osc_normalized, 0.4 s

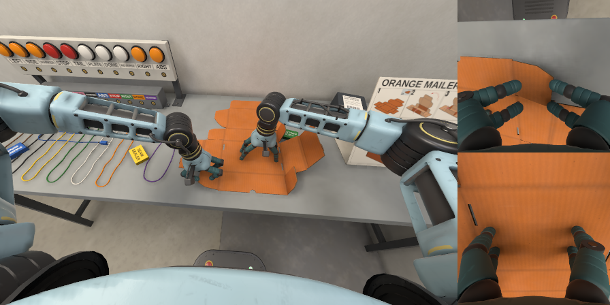R 489 -88 14, 1 0 -100, 1 100 0, 112, tips 19 -67 131, 19 66 131, -19 66 131, -19 -67 130. L 380 98 22, 0 -21 -98, 0 98 -21, 35, tips 19 28 112, 19 -23 109, -19 -23 109, -19 27 112. Base. Head 4 53. Camera 123 8 502, 60 4 -80, 6 -100 0

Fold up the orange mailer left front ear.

[0.000, 0.000, 0.000, 0.000, 0.000, 0.000, -0.81, 0.000, 0.000, 0.000, 0.000, 0.000, 0.000, 0.000, 0.000, 0.000, 0.000, 0.006, 0.004, -0.001, -0.090, 0.134, 0.000, 0.000, 0.000, 0.47, 0.000, 0.004, 0.005, 0.000, -0.020, 0.013, 0.000, -0.015, 0.013, 0.000, 0.021, 0.009, 0.000, 0.000, 0.000, 0.000, 0.000]
